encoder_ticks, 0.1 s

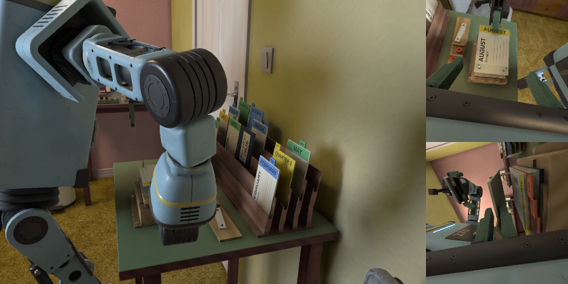R joints 54 90 -119 113 28 67 -92, 175 -308 113, 43 90 2, 1 2 -100, 13. L joints 88 13 -85 112 -84 54 -29, 256 -144 225, -38 -64 -67, -86 51 0, 110. Torso joints 486. Base. Camera -246 -952 470, 64 70 -31, 74 -67 2
2662,3077,692,3331,2364,2808,1006,13,3045,2192,1084,3322,1096,2659,1718,110,486,0,0,2048

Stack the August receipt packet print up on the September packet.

2653,3073,690,3303,2361,2811,1008,24,3045,2191,1084,3321,1096,2659,1718,110,486,0,0,2048
